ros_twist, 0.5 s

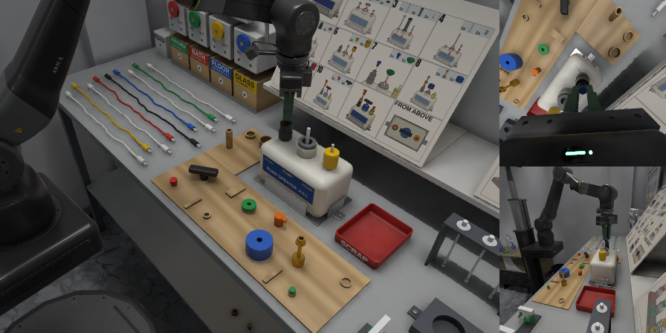R 616 -264 978, 0 0 -100, 77 64 0, 15. Base. Camera -49 -762 1510, 56 52 -65, 69 -73 1

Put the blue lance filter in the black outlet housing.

twist: {linear: {x: 0.000, y: 0.000, z: 0.001}, angular: {x: 0.00, y: 0.00, z: 0.00}}
gripper: {position: 0.030}
cmd_vel: {linear: {x: 0.000, y: 0.000}, angular: {z: 0.000}}
